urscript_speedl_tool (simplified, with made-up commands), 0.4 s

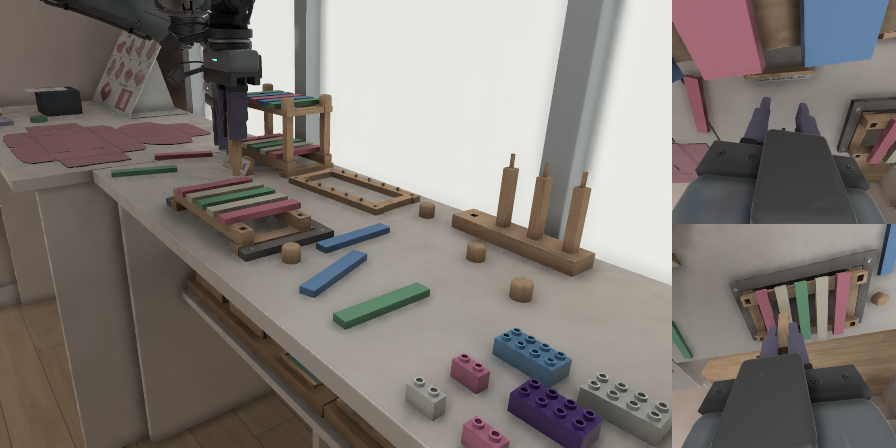R -158 170 834, 0 100 1, 60 0 -80, 15. L -226 242 1069, 0 100 -1, 38 -1 -92, 38. Base. Camera 308, 1 36 93, 100 -2 0

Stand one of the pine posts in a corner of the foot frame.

right: speedl(in_tool([-0.144, -0.145, 0.020, -0.02, -0.01, -0.02]), a=5)
right: rq_move(254)
left: speedl(in_tool([0.000, 0.000, 0.000, 0.00, 0.00, 0.00]), a=5)
left: rq_move(151)
set_base([0.000, 0.000, 0.000])
